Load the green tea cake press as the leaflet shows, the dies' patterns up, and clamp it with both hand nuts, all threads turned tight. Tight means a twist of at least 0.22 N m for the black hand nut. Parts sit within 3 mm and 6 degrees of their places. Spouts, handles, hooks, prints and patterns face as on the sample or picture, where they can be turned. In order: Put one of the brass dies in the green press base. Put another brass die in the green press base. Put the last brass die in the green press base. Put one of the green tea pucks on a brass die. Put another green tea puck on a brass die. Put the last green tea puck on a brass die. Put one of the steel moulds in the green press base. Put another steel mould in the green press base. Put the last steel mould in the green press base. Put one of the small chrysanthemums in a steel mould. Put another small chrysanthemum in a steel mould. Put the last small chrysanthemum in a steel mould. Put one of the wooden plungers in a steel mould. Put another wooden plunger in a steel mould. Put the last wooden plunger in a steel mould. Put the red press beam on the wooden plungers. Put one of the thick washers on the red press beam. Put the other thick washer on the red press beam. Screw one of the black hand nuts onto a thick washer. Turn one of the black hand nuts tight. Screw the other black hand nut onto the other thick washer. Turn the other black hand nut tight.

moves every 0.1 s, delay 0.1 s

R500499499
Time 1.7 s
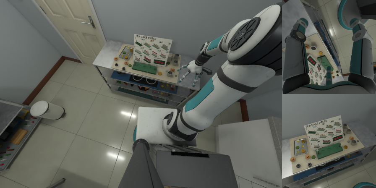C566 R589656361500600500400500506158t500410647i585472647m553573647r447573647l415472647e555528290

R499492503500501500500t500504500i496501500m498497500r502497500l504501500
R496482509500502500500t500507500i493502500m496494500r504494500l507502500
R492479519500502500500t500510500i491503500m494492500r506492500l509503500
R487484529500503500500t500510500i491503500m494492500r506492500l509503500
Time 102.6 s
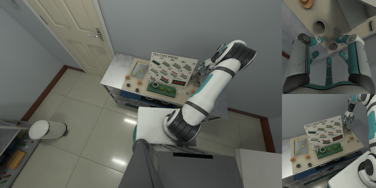C566 R648690398499600499525501597066t500459647i539487646m524533647r476533647l462487647e593580327

R510529523
R505523514501502499500
R502517508
R500508503
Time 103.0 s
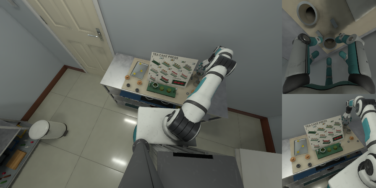C566 R652700405500600500528500596066t500459647i539487646m524533647r476533647l462487647e595597331

R499503500
R499499500500500500500
hold
R499499499
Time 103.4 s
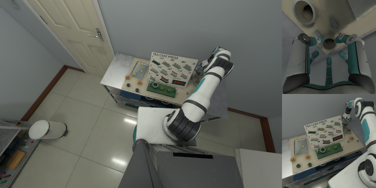C566 R652701406500600499528501596066t500459647i539487646m524533647r476533647l462487647e595598332

hold
hold
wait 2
R498498499
hold
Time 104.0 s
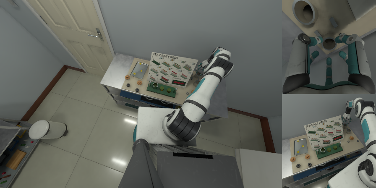C566 R652702406500600500528500596066t500459647i539487646m524533647r476533647l462487647e595598332

R498498499
hold
hold
R499499499
R499504499
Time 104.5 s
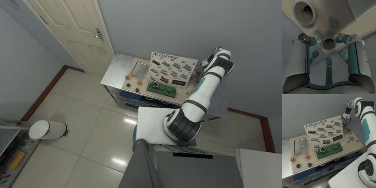C566 R652701406500600500528500596066t500459647i539487646m524533647r476533647l462487647e595598332

R499512499
R500518499
R500520499
R500517499t500503500i497501500m498496500r502496500l504502500
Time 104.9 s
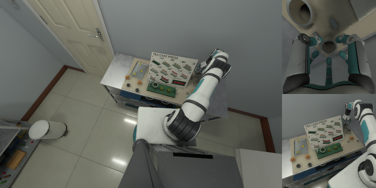C566 R652707406500600499528501596066t500459647i539487646m524533647r476533647l462487647e595602332

R499513499t500505500i496501500m497495500r503495500l506502500
R499507499t500505500i496501500
R499502499501499500500t500505500i496501500m497495500r503495500l506502500
Rt500505500i496502500m497495499r500500499l506502499
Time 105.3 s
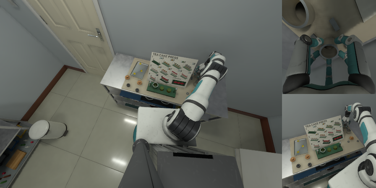C566 R652713406500600500528501596056t500464647i535488646m521529647r478529647l467489647e595607332

R499498499500500500500t500505500i496502500m498498499l501501499
Rt500499500i496502500m499500499
Rt500501500i499500500m498498499l502501499
Rt500507497i492502497m493490496r506492497l512503496
Rt500514495i484505493m488484493r511485494l520506493
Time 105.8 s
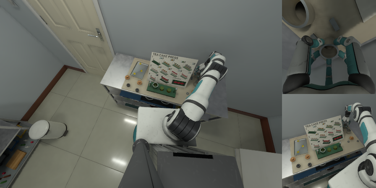C566 R652713406500600500528500596052t500468646i531490646m520528647r479528646l468490647e595607332

Rt500517492i478507489m485479488r514481490l525508488
Ri479507490m485480489r513482491l524508489
Rt500516493
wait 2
R499498499500501500500
R499496499
R499483499
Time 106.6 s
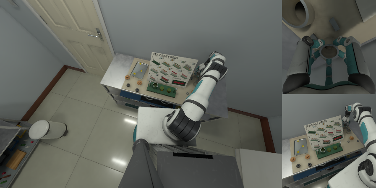C566 R652713406500600500528500596050t500469646i530490646m520527646r480528646l469490646e595607332

R498469498
R493460490501501499500
R487458480500503500500
R481459471500504500500
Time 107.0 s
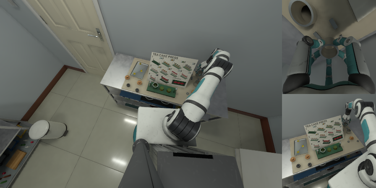C566 R651703404500600500529500596050t500469646i530490646m520527646r480528646l469490646e594595331

R476465465500504500500
R472470462500503500500
R469472461499503501500
R465474462499504501500
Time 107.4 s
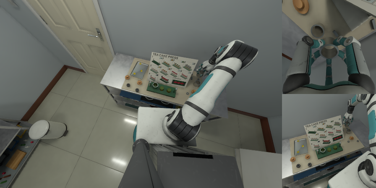C566 R642688391501600501534499594050t500469646i530490646m520527646r480528646l469490646e589568323

R462476463499504500500
R458479466499504500500
R455482469499504501500
R452486474500504501500
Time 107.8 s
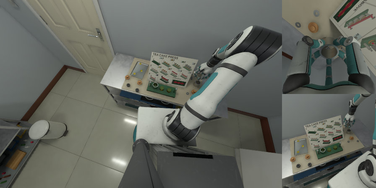C566 R623677374501600500540499592050t500469646i530490646m520527646r480528646l469490646e576545311

R449490478500504501500i480507491m484480489r514483491
R447493481499504501500
R446494484499503500500
R446496486500503500500
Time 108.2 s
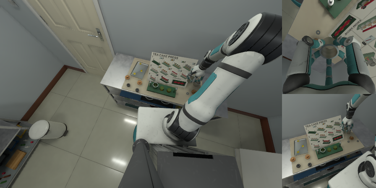C566 R602674365500600500546500589050t500469646i530490646m520527646r480528646l469490646e565536304

R445498487500504501500
R446503488500504501500
R448508489500504501500
R456515490500503501500
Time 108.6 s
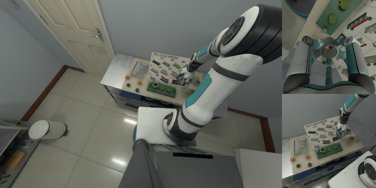C566 R578675360501600500550500586050t500469646i530490646m520527646r480528646l469490646e555532300

R467522492500503501500
R480523495
R491520497500502501500
R498512498
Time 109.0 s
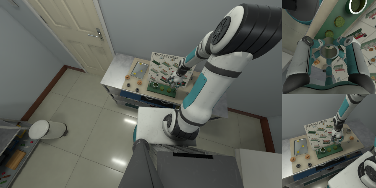C566 R566684357500600500554500584050t500469646i530490646m520527646r480528646l469490646e553535306

R500504499500500500500
hold
hold
hold
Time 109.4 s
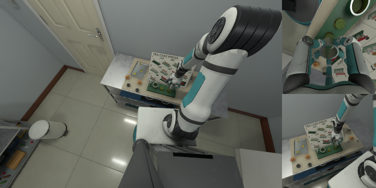C566 R565686357500600500554500584050t500469646i530490646m520527646r480528646l469490646e553535307

hold
hold
R502499499t500515494m483481488l524507488
hold
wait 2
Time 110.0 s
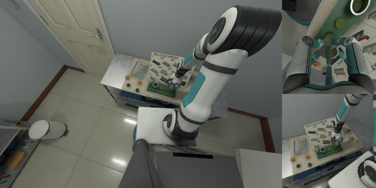C566 R566686357500600500554500584050t500469646i530490646m520527646r480528646l469490646e553536307

R501510498
R502522499
R502530499
R501532499
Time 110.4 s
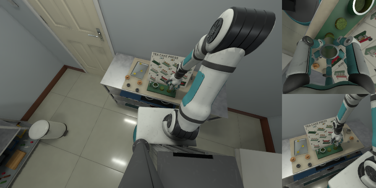C566 R566691357500600500554500584050t500469646i530490646m520527646r480528646l469490646e555538312

R500529499
R500523499
R500515499
R501509499
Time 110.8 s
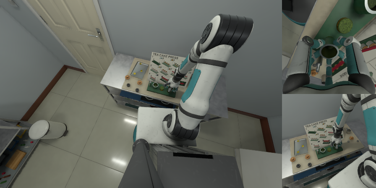C566 R566704357500600500554500584050t500469646i530490646m520527646r480528646l469490646e557547321

R501504499
hold
hold
Rt500511496i485505494m487485492r511487494l518506492
R500499499500499500500t500504499i495502499m496495498r504495499l507502498
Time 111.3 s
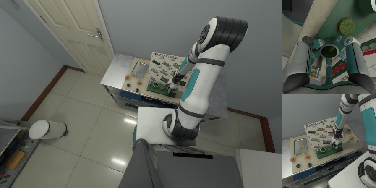C566 R566707357500600500554500584050t500469646i530490646m520527646r480528646l469490646e558549323

R500499499500500500500t500499500i501500500m500501500r500501500l499500500
hold
Rt500499500m500501500r500500499
R500500499500499500500i501500500r500500499l500500499
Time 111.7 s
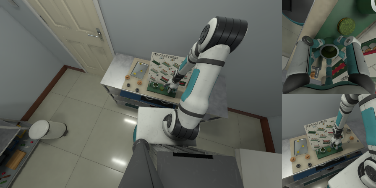C566 R566707357500600500554500584054t500467647i532490646m521529647r479530646l467490647e558549323

Rt500497500i503499500m501502500r499502500l498499500
R500500499500501500500t500492500i507498500m504505500r496506501l493497500
R501499499501501500500t500493500i506498500r495507501
R501497499501499500500m502502500r497504501l496499500
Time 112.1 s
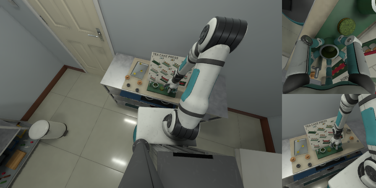C566 R566707357500600500554500584059t500464647i535489646m522531647r477531646l465489647e558549323

R500485499r499500500
R501471499r501498500
R503458499r502498500
R507452498
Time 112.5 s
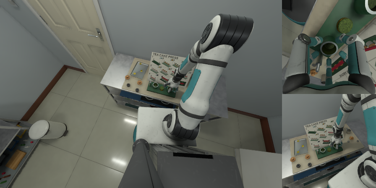C566 R566699357500600501553499585067t500459647i539488646m524533647r475534647l461487647e556541315

R517452499r501499500
R528458500
R540471503
R549483506
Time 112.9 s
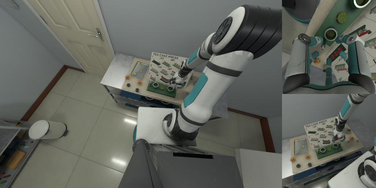C566 R573682357500600501553499585066t500459647i539488646m524533647r476533647l461487647e556534304

R553493509
R553498512
R552502513
R552504514
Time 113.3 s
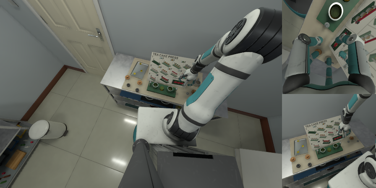C566 R594677361499600500553500585066t500459647i539488646m524533647r476533647l461487647e564536304

R551508515
R550512515
R548516515
R546519516
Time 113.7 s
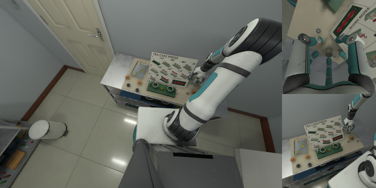C566 R616681368499600500553500585066t500459647i539488646m524533647r476533647l461488647e576545310

R543523517
R540526516
R533526513
R525524510
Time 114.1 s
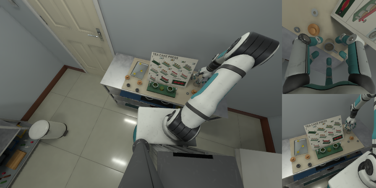C566 R635691375499600500553500585066t500459647i539488646m524533647r476533647l461488647e588559318

R516520506
R508516503
R502508501
R499502500
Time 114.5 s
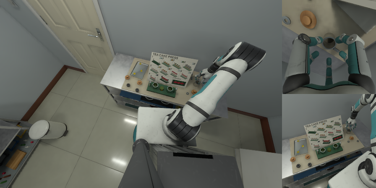C566 R643701379500600500553500585066t500459647i539488646m524533647r476533647l461488647e593570321

R499499499
hold
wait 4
R498499499
hold
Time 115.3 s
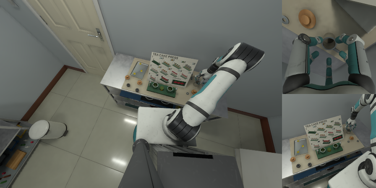C566 R643701379500600500553500585066t500459647i539488646m524533647r476533647l461488647e593570321

hold
hold
R499507500
R498516500
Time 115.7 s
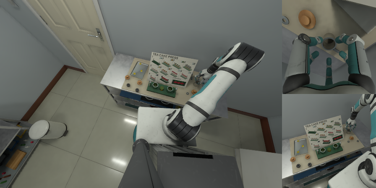C566 R643702379500600500553500585066t500459647i539488646m524533647r476533647l461488647e594571322

R498521499
R500518499500501500500t500502500i499500500m498498500r501498500l502501500
R500515499t500505500i496501501m497495500r503496500l505502500
R499510499500500500500t500505500i496501500m497495500r503496500
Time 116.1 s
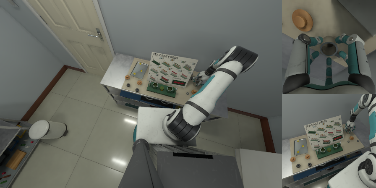C566 R643710379500600500554500584064t500460647i539488646m523532647r476532647l462488647e595576323

R499505499500499500500t500505500i495501500m497495500r503496500l505501500
Rt500505500i495501500m496496500r503496500l505501500
Rt500505500i495501500m496496500r500500499l505501500
Rt500501500i495501500m499500500r499501500l500500499
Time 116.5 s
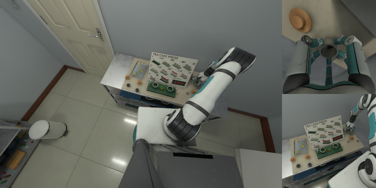C566 R643712379500600500553500585053t500467647i533489647m521528648r479529647l467489647e595578324

Ri495502500
Rt500505498i495502498m495493497r504495498l507502497
Rt500512496i488504495m490485493r509487495l517505494
Rt500517493i481506490m485479489r514481490l524508490
Rt500518492i479507489m485478488r514480490l525508489
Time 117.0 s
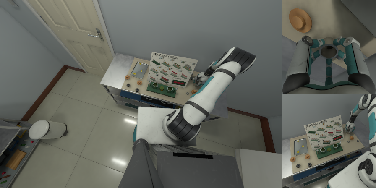C566 R643712379500600500553500585051t500468647i530490646m520527647r479528646l468489646e595578324

Rm484479488r514481490
hold
Rt500516493
R499496499i480506490l523508490
R499485499
R498471499
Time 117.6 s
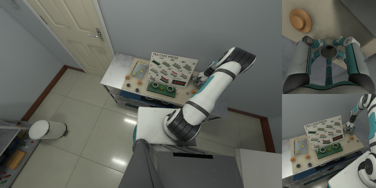C566 R643712379499600500553500585050t500469646i530490646m520527647r479528646l468489646e595578324

R492459495500499500500
R482455490500496500500
R472457486500495500500
R465463483500495500500
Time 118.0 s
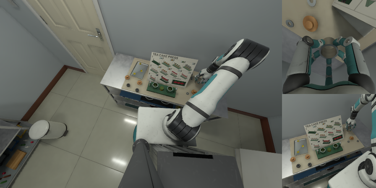C566 R638695376500600500550500586050t500469646i530490646m520527647r479528646l468489646e591565320

R459470484500495500500
R454475486500495500500
R451480488499495500500
R450483490499495500500
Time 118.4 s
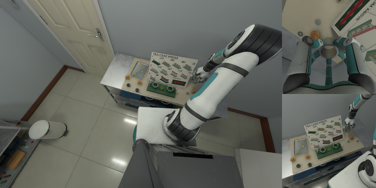C566 R620684370500600500544499590050t500469646i529490646m520526647r479528646l468489646e580549313

R449485492500495501500
R449487492500494501500m482481488l523509489
R449489493500495501500
R448490493500495501500
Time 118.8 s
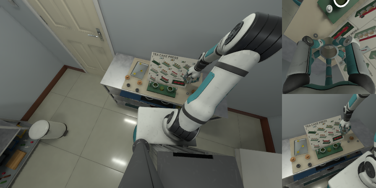C566 R598678367500600500536500593050t500469646i529490646m521526647r479528646l469489646e568540308

R448491494500495500500
R448493494500495500500
R448496494500495501500
R448499495500495501500i481508491m481482488r516482490
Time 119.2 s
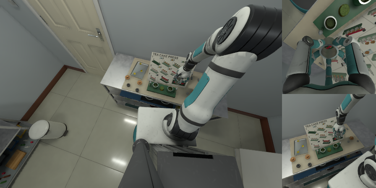C566 R576675364501600500529500596050t500469646i529490646m521526647r479528646l469489646e557534304

R449504496500495501500
R452509497500495501500
R460514497500495501500
R470517498500496501500
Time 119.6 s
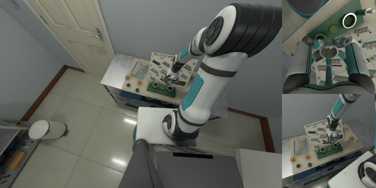C566 R555678363500600500522500598050t500469646i529490646m520526647r479528646l469489646e548533303

R482517498500497501500
R492514499m481482488l522510489
R498508499500499500500
R500502499
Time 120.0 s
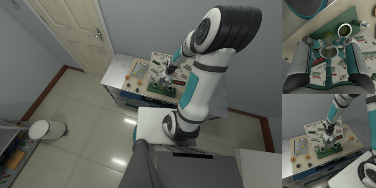C566 R548686363500600500519500598050t500470646i529490646m520526647r479528646l469489646e545536309

hold
hold
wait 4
R502499499m480482488r517482490
hold
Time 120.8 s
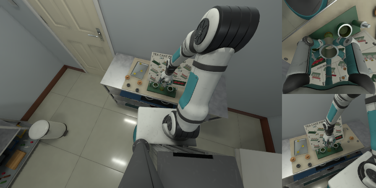C566 R547686363500600500518500598050t500470646i529490646m520527647r479528646l469490646e545536310

hold
R501498499
Rr518482489
R501504498
R501515498
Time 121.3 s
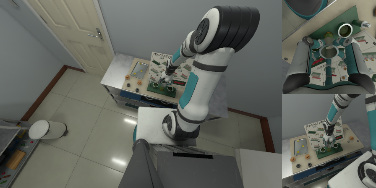C566 R548686363500600500518500598050t500470646i529491646m520527647r478528646l469490646e545536310

R501525498
R501531498
R501531498
R501526499
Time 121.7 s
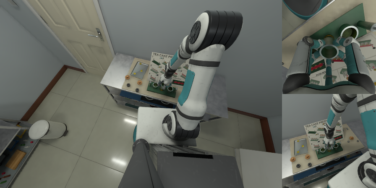C566 R548698362500600499518501598050t500470646i529491646m520527647r479528646l469490646e545542318

R500519499
R500513499
R501507499t500514494i482507491m479482487r519482488l522510489
hold
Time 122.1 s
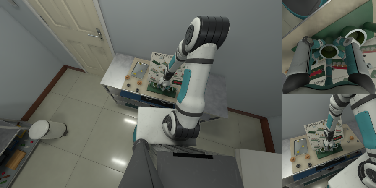C566 R548707362500600500518500598050t500470646i529491646m520527647r479528646l469490646e546549325

hold
hold
R500500499t500507498i491503497m489490495r510491496l512505496
R500500499500499500500t500501500i499500500m500499500r500499500l501500500
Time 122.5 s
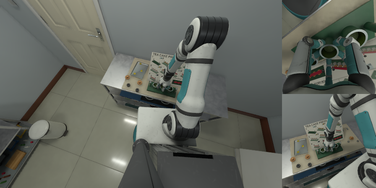C566 R548707362500600500518500598050t500470646i529491646m520527647r479528646l468490646e546549326

Rt500499500i501500500m500501500r500501500l499500500
R501500499500500500500m500501500
Rt500499500i501500500m500501500r500501500
Rt500499500l499500500
Rt500495500i505499500m502504500r498504500l496499500
Rt500492500i509497500m504506499r496506500l492498500
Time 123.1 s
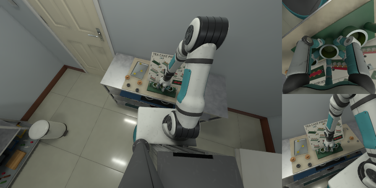C566 R548707362500600500518500598055t500467647i531490646m522529648r477530647l467489647e546549326

Ri507498500m503505499r497505500l491497500
R501497499m501502499r499502500l491497500
R501489499r501499500l491498500
R501479499r502498500l492499500
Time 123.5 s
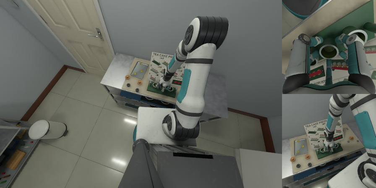C566 R548706362500600500518500598068t500460647i538488646m525534647r474535647l462487646e546549325

R501470499l499501500
R501466499l504501501
R501469499
R501473499l504501500
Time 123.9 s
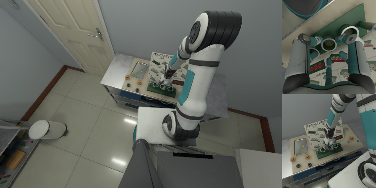C566 R548695362500600500518500598066t500459647i539488646m524534646r476533647l457486646e545541317

R501479499
R501485499
R500492499
hold
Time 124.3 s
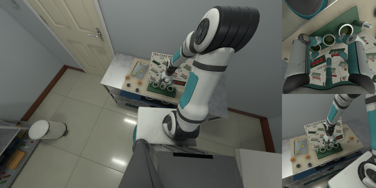C566 R548686362500600500518500598066t500459647i539488646m524534646r476533647l461487646e545536309

R501499499
hold
Rt500499500
Rt500492502i511496503m504505502r496506502l489497503
Rt500477504i534489503m513518504r487518504l466489503
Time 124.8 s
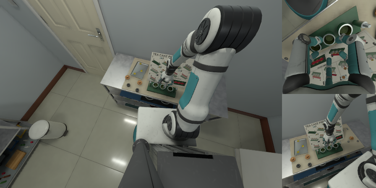C566 R548685362500600500518500598066t500459647i539488646m524534646r476533647l461487646e545536309

Rt500461502i553482496m523531502r477531502l448483496
Rt500463499i555482486m523532499r477532498l445482486
Rt500476497i538488484m517523496r483523496l462488484
Rt500486496i518494490r491512496l481494489
